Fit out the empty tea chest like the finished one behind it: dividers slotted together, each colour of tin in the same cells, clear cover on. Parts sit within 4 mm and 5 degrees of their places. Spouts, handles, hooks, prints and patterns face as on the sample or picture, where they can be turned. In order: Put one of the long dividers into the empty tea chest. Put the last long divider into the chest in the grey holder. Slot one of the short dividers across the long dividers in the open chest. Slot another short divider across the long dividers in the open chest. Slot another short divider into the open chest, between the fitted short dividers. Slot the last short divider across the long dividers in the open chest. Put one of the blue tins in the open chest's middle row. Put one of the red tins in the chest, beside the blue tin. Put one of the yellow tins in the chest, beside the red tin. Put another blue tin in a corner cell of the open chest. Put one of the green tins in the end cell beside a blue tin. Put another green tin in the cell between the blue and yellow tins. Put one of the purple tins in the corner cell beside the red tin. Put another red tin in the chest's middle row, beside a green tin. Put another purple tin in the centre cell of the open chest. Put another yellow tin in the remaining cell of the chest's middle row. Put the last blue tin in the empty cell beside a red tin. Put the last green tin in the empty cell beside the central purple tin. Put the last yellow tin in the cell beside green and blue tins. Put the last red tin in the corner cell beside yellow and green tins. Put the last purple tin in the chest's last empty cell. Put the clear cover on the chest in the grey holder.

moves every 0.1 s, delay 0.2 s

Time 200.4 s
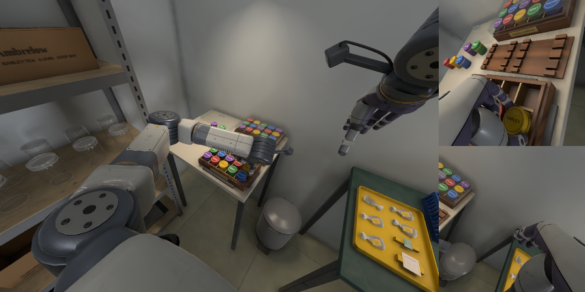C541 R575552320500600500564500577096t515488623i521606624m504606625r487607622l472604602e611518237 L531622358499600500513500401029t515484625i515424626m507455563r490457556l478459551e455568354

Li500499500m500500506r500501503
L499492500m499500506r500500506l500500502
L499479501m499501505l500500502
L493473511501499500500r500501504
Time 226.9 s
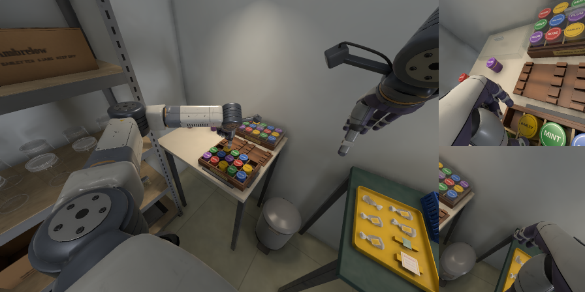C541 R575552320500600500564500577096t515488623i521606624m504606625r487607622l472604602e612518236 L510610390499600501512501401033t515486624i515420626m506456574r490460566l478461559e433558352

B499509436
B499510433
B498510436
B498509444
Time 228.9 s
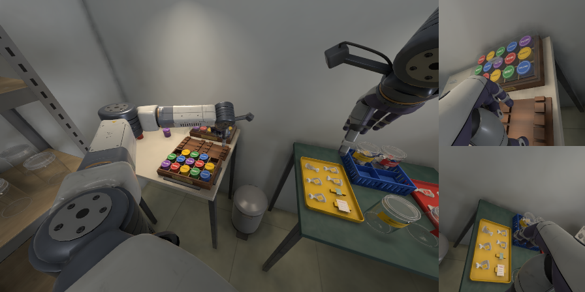C541 R575552320500600500564500577096t515488623i521606624m504606625r487607622l472604602e611518237 L498610394499600501518501402033t515486624i515420626m506456574r490460566l478461559e420558346

L443501517500492500500
L443501517500492500500
L444501517500492500500
L444502517500492500500
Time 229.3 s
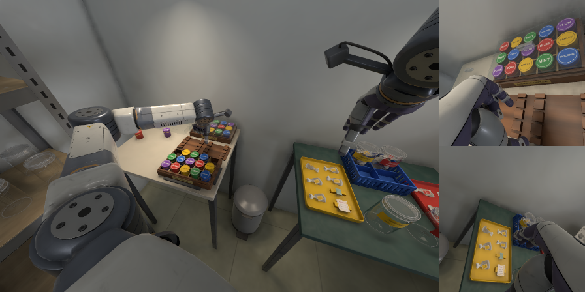C541 R575552320500600500564500577096t515488623i521606624m504606625r487607622l472604602e611518237 L476611401499600500528501404033t515486624i515420626m506456574r490460566l478461559e407557337

L444501518500492500500
L443501518500493500500
L444501518500493500500
L444501517500492500500
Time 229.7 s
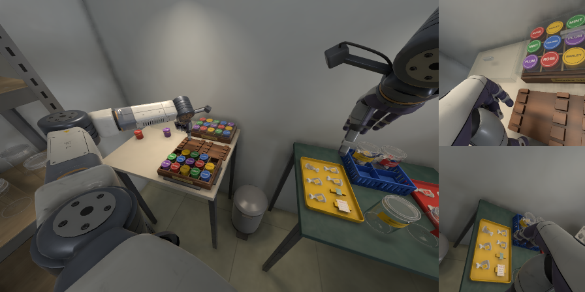C541 R575552320500600500564500577096t515488623i521606624m504606625r487607622l472604602e611518237 L454611407499600500538500408033t515486624i515420626m506456574r490460566l478461559e398556330

L444502517500492500500
L443501517501492500500
L444501517501492500500
L443501518501492500500
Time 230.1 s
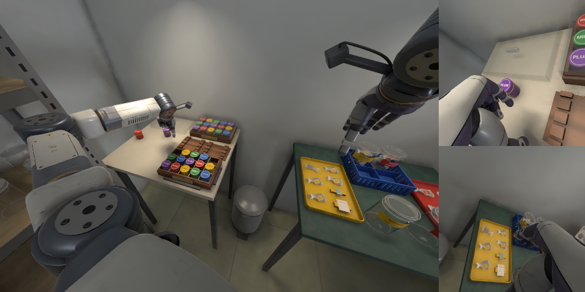C541 R575552320500600500564500577096t515488623i521606624m504606625r487607622l472604602e611518237 L431612414500600500547500412033t515486624i515420626m506456574r490460566l478461559e394555325

L444502518500492500500
L443501518500492500500
L444501517500492500500
L444501517500493500500
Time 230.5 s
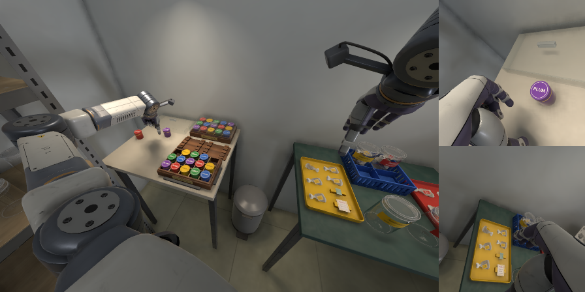C541 R575552320500600500564500577096t515488623i521606624m504606625r487607622l472604602e612518237 L409613421500600500557500418033t515486624i515420626m506456574r490460566l478461559e393554324

L445501517501493500500
L448503516501493501500
L462510512501494501500
L478516507
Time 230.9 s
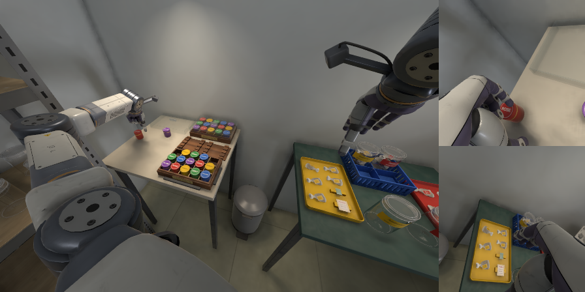C541 R575552320500600500564500577096t515488623i521606624m504606625r487607622l472604602e611518237 L387613428501600500565499424033t515486624i515420626m506456574r490460566l478461559e396556327

L490513503
L497505501
hold
hold
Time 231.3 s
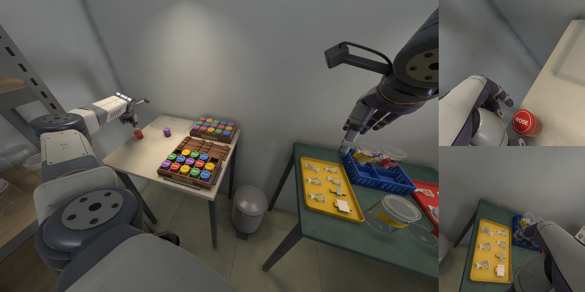C541 R575552320500600500564500577096t515488623i521606624m504606625r487607622l472604602e611518237 L378618431500600500568500426033t515486624i515420626m506456574r490460566l478461559e398557330

hold
L500507501
L500514501
L501517501
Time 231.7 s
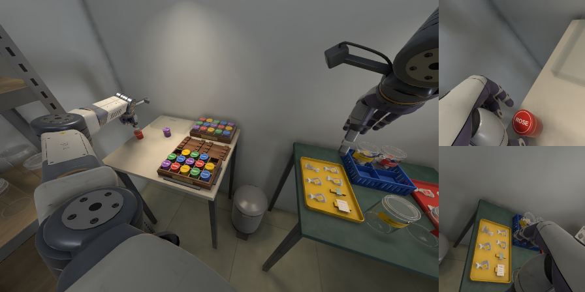C541 R575552320500600500564500577096t515488623i521606624m504606625r487607622l472604602e611518237 L378618431500600500568500426033t515486624i515420626m506456574r490460566l478461559e399557330

L501514501
L500509500
hold
hold
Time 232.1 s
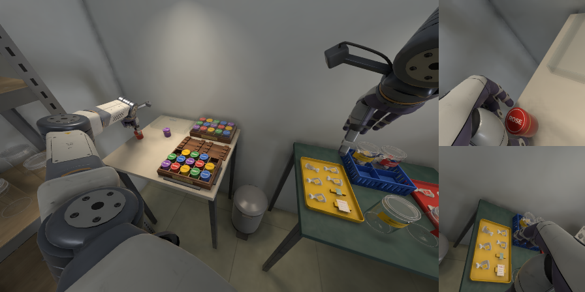C541 R575552320500600500564500577096t515488623i521606624m504606625r487607622l472604602e611518237 L379623431500600500568500426033t515486624i515420626m506456574r490460566l478461559e400558331

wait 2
Lt500495500i500505500
hold
Lt500495500i500505500
Lt500496500i500506500
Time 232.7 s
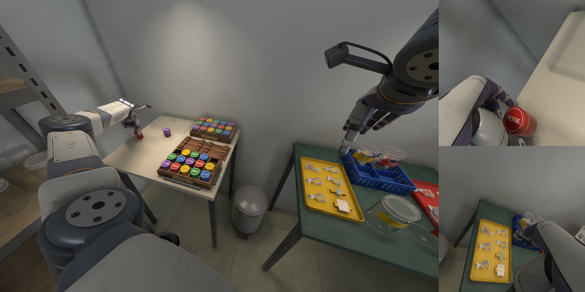C541 R575552320500600500564500577096t515488623i521606624m504606625r487607622l472604602e611518237 L379624431500600500568500426030t515484624i515422626m506456574r490460566l478461559e400558331

Lt500496500i500506500
Lt500496500i500507500
Lt500498500i500504499
Lt500493499i501508498m500500498r500500498l501499499
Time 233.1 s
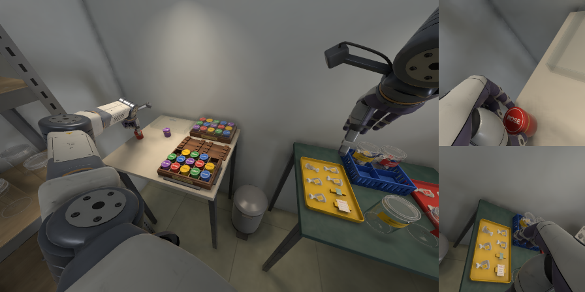C541 R575552320500600500564500577096t515488623i521606624m504606625r487607622l472604602e611518237 L379624431500600500568500426024t515480625i515427626m507456574r490460566l478461559e400558331

Lt501489498i502512497m500500497r500500497l501499497
Lt501488498m500500497
L500497500t501487498i501512498m500500497r500500497l501500497
L500485500m500500497r500500497
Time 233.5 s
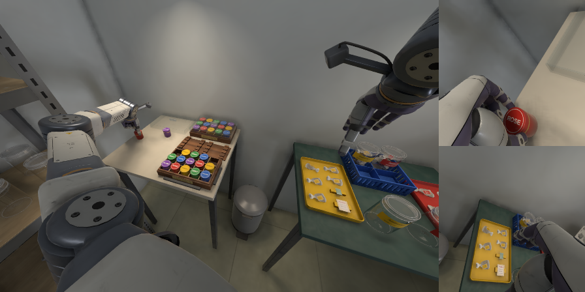C541 R575552320500600500564500577096t515488623i521606624m504606625r487607622l472604602e611518237 L379624431500600500568500426023t515480625i515429625m507456571r490460564l479460557e400558331

L501469499m500500497l500500498
L506456496500501500500m500500497r500500497l500500498
L515452491
L529467482500503500500m500500497r500499497l500499498
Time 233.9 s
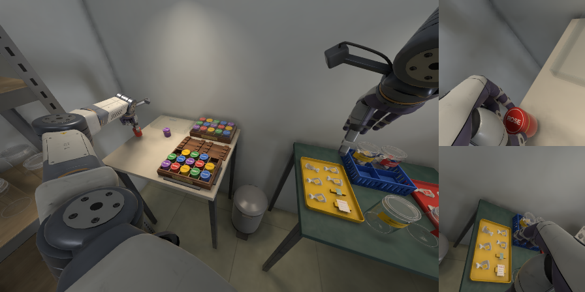C541 R575552320500600500564500577096t515488623i521606624m504606625r487607622l472604602e612518237 L379614430500600500567500426023t515480625i514429626m507456568r490460561l479460554e398556329

L543485473500505500500
L551498467499507500500m500500497r500499498l500499498
L553502466499507499500
L554503466499507499500e488498483
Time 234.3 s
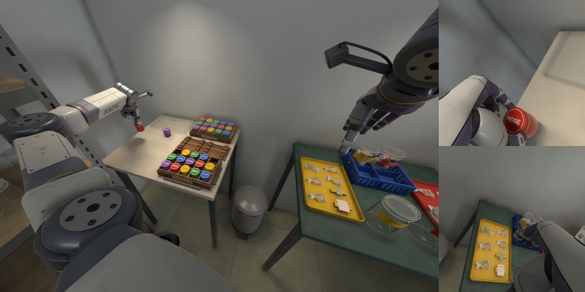C541 R575552320500600500564500577096t515488623i521606624m504606625r487607622l472604602e611518237 L394605421499600501563501422023t515480625i514429626m507456565r490459558l478459552e390553320

L554503466499507499500m500499499r499499499l500499499
L553502467499506499500
L553502466499506500500
L553502466499506500500
